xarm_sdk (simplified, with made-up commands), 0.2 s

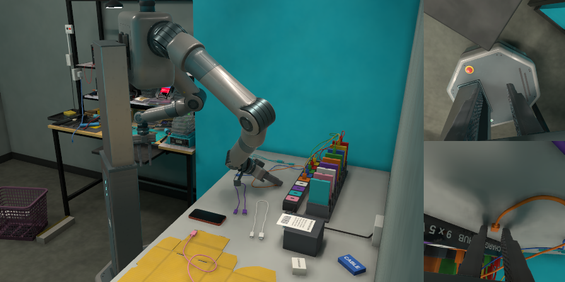R 505 -339 839, 83 0 -56, 0 100 0, 23. L 85 328 736, -4 -23 -97, 99 -16 0, 40. Base. Camera -393 -1644 1605, 38 86 -35, 91 -41 0
right.set_servo_cartesian([505.3, -338.6, 839.4, 179.7, 56.1, 179.7])
right.set_gripper_position(154)
left.set_servo_cartesian([85.3, 327.9, 736.2, -179.9, 13.5, 80.8])
left.set_gripper_position(268)
base.move(0.0, 0.0, 0.0)

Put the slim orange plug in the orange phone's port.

right.set_servo_cartesian([505.2, -339.4, 835.3, 179.7, 56.0, 179.7])
left.set_servo_cartesian([84.6, 328.0, 736.2, -179.9, 13.5, 80.8])
